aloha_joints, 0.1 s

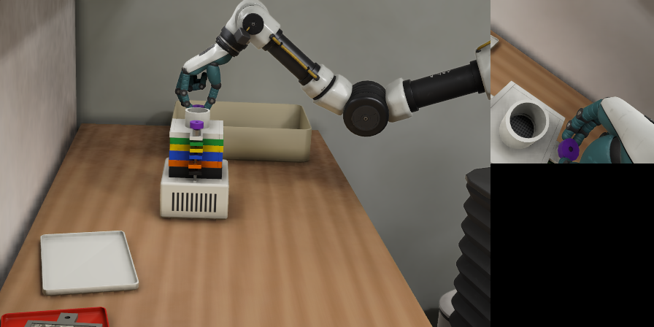R joints 62 25 71 16 -93 2, 640 -446 205, 0 0 -100, 98 -21 0, 19, tips 14 31 124, 24 64 125, 6 66 125, -9 40 63, -21 39 57. Torso joints 297. Base. Camera 948 1263 623, -23 -93 -30, -97 22 5
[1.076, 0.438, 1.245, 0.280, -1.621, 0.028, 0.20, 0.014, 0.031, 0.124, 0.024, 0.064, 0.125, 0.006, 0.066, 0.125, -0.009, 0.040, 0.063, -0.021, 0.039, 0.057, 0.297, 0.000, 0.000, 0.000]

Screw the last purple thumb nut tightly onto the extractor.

[1.084, 0.350, 1.217, -0.017, -1.637, 0.325, 0.05, 0.017, 0.046, 0.119, 0.023, 0.055, 0.123, 0.006, 0.057, 0.122, -0.009, 0.040, 0.060, -0.021, 0.040, 0.055, 0.297, 0.000, 0.000, 0.000]
